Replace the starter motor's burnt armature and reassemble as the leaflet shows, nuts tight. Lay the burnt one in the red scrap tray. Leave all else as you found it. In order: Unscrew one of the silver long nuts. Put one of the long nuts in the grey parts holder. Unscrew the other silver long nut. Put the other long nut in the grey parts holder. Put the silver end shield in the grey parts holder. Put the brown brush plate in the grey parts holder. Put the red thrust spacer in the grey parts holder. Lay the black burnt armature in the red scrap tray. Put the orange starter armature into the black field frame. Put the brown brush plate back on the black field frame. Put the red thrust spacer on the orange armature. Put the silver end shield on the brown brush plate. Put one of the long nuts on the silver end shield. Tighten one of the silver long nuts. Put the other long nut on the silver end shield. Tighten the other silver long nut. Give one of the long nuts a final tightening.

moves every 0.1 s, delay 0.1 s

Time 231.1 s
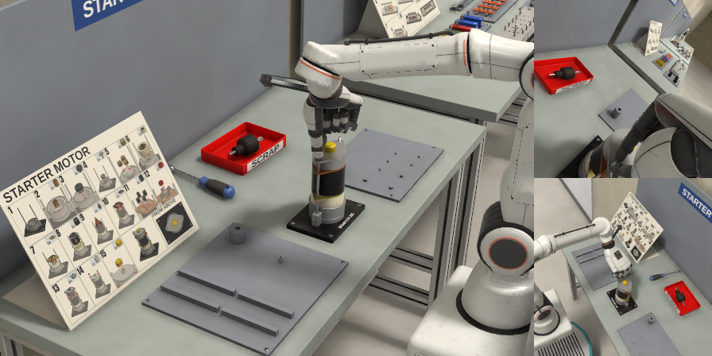C531 R532720655498600501547500588000t520553676i523579678m509564589r486561580l469559572e619643590

R500501501499554498500t503512497i501490497
R500501501499540498500t502506498i501495498
Rt500500499i500501500
R501501501498488499500t500499500
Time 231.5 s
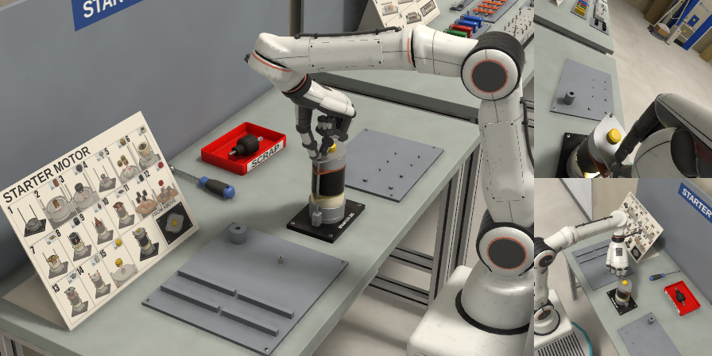C531 R532720655500600501586500550000t520553676i523580678m509564589r486561580l469559572e602645597

R501501501499463499500t501498500i500501500
R501500499500450500500t501498500i500502500
R501499499500447501500t500497500i499504500
R501499499500447501500t499496500i499505500
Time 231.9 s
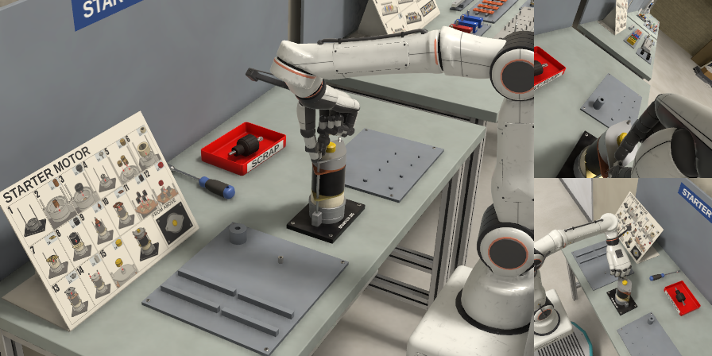C531 R532720655501600500537500593002t521549676i523582678m509564589r486561580l469559572e620643590

R502499499500448501500t500497500i500503500
R502498499500452502500i500502500m500500503r500498503l501498503
R501498500500462502500t501500500m500498510r500499505l501497508
R501499500500468502500m500499507r500496507l500499506
